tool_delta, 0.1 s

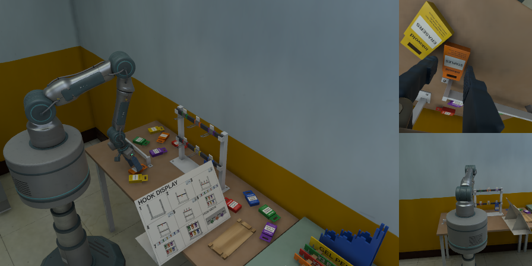R -371 1199 1512, 21 95 23, -72 0 69, 56. Base. Camera 1240, 0 55 84, 100 -1 0

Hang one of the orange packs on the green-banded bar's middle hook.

R503499516501500500500 B500500500
